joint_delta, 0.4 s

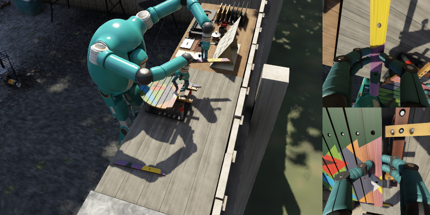R joints 93 26 -72 81 93 -94 63, 437 21 911, -16 -3 -99, 97 19 -17, 16, tips 0 -15 143, 12 17 146, -12 18 146. L joints 106 83 -101 103 -75 71 -20, 462 337 955, 1 -4 -100, 54 -84 4, 16, tips 0 15 143, 12 -18 146, -12 -18 146. Torso joints 470. Base. Camera 1133 -1282 2134, -39 61 -69, 85 52 -2

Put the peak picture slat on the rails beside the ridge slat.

R494497497497494505498485t500529482i500480492m500481493 L500500500500500500500485t500471481i500519492m500521492 B500500500
